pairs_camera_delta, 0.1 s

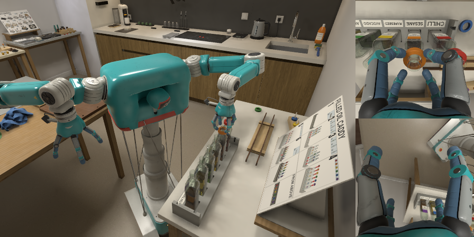R -342 101 724, 2 82 57, 87 -30 40, 126, tips 0 -73 123, 72 0 123, 0 72 123, -72 0 123. L 206 37 952, 2 82 57, -26 -54 80, 45, tips 0 29 123, 29 0 123, 0 -30 123, -30 0 124. Base. Camera 1627, -2 -82 -57

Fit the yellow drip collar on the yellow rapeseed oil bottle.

R: position x=+0 y=+0 z=+0 index index_x=+0 index_y=+0 index_z=+0 ring ring_x=+0 ring_y=+0 ring_z=+0 | L: position x=+1 y=-33 z=-17 rotation rx=+0.0 ry=+0.0 rz=-0.1 grip=+26 thumb thumb_x=+0 thumb_y=+13 thumb_z=+0 index index_x=+13 index_y=+0 index_z=+0 middle middle_x=+0 middle_y=-13 middle_z=+0 ring ring_x=-13 ring_y=+0 ring_z=+0 | base forward=+0 left=+0 turn_left=+0.0
